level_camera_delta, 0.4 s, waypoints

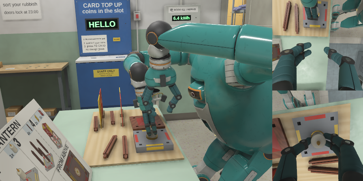R 48 396 833, 18 98 -2, 1 -2 -100, 30, tips 0 -23 145, 12 23 146, -12 24 146. L 70 253 671, 4 97 24, 100 -6 8, 34, tips 0 26 146, 12 -25 146, -12 -25 146. Base. Camera 464, -1 27 96, 100 3 0

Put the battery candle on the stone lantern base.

R500501500500500500512t500492500i500507500m500507500 L500500500500500500501t500500500i500500500m500500500
